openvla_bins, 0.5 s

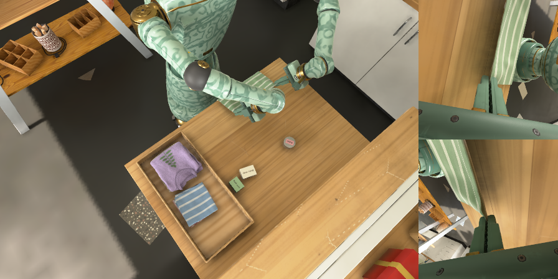R 119 -118 1053, -53 10 84, 53 82 24, 2. L 310 -255 1104, -55 12 83, -53 -81 -24, 2. Base. Camera 1011, -1 -34 -94

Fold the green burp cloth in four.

166 176 114 100 149 121 0 166 175 113 98 150 121 0 128 128 128
